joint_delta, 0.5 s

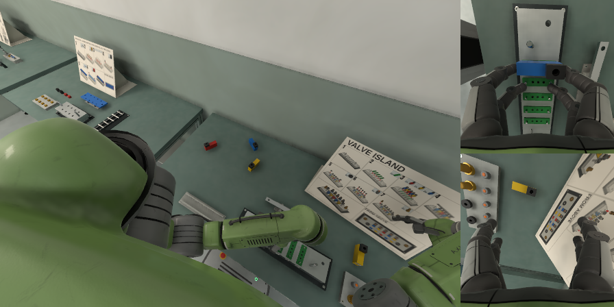R joints 30 -15 86 44 116 152 68, 444 -407 170, 0 1 -100, 95 31 0, 126, tips 18 -74 147, 18 74 147, -18 74 147, -18 -74 147. L joints -55 -39 76 70 109 153 -11, 268 -30 77, 0 17 -99, 100 0 0, 66, tips 18 44 147, 18 -38 147, -18 -26 146, -18 26 146. Torso joints 778. Base. Camera 94 36 764, 49 30 -82, 52 -86 0

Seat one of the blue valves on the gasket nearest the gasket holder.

R500501496502502498502500t500500500i500500500m500500500r500500500 L499509475500536458538485t500496500i500506500m500497500r500504501 T501 B500500500
